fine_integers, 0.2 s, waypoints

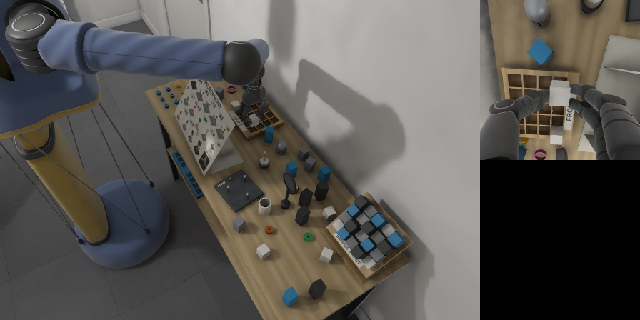R 759 -222 111, 0 1 -100, -99 -11 0, 30, tips 0 -27 176, 15 25 178, -15 25 178. Base. Camera 246 -1257 1296, 24 56 -79, 92 -40 0
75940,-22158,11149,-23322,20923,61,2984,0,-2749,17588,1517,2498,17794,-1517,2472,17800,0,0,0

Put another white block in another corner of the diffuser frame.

75940,-22158,10149,-23288,21014,47,1518,0,-385,16687,1517,739,17169,-1517,710,17172,26,-32,-5
